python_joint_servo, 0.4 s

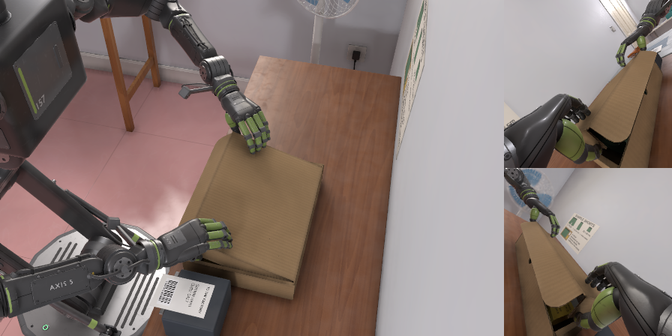R joints 47 64 -76 109 28 -2 37, 488 -156 105, 39 40 -83, 58 59 56, 57, tips 15 11 125, 21 83 125, 4 83 125, -13 83 122, -27 85 109. L joints 34 60 -59 108 69 -9 -11, 491 155 102, 39 -38 -84, -58 60 -55, 56, tips 15 -11 124, 20 -83 126, 4 -82 125, -12 -83 122, -28 -85 109. Torso joints 411. Base. Camera 734 -757 1041, -17 66 -73, 97 25 0
right.servo_j([0.818, 1.111, -1.327, 1.897, 0.484, -0.035, 0.641])
right.gripper.move(0.057)
right.move_thumb(0.015, 0.011, 0.125)
right.move_index(0.021, 0.083, 0.125)
right.move_middle(0.004, 0.083, 0.125)
right.move_ring(-0.013, 0.083, 0.122)
right.move_little(-0.027, 0.085, 0.109)
left.servo_j([0.586, 1.055, -1.023, 1.893, 1.207, -0.160, -0.184])
left.gripper.move(0.056)
left.move_thumb(0.015, -0.011, 0.124)
left.move_index(0.020, -0.083, 0.126)
left.move_middle(0.004, -0.082, 0.125)
left.move_ring(-0.012, -0.083, 0.122)
left.move_little(-0.028, -0.085, 0.109)
torso.move(0.411)
base.move(0.000, 0.000, 0.000)

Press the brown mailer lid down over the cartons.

right.servo_j([0.874, 1.134, -1.381, 1.906, 0.501, -0.032, 0.649])
right.gripper.move(0.058)
right.move_thumb(0.016, 0.011, 0.124)
right.move_index(0.021, 0.085, 0.125)
right.move_middle(0.004, 0.085, 0.125)
right.move_ring(-0.013, 0.085, 0.122)
right.move_little(-0.027, 0.087, 0.109)
left.servo_j([0.636, 1.085, -1.089, 1.884, 1.295, -0.124, -0.246])
left.gripper.move(0.052)
left.move_thumb(0.016, -0.014, 0.124)
left.move_index(0.022, -0.080, 0.125)
